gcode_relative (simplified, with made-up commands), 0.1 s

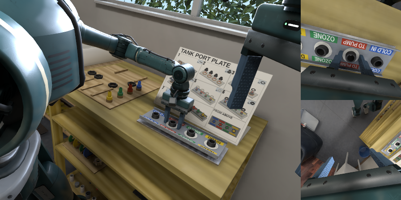R 383 -290 1226, 0 0 -100, 0 100 0, 110. L 483 182 900, 1 0 -100, -67 74 0, 49. Base. Camera 198 -449 1341, 24 85 -46, 97 -20 13

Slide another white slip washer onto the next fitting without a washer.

T2 G91 G1 X0.0 Y0.0 Z0.0 A0.0 B0.0 C0.0 S60.6
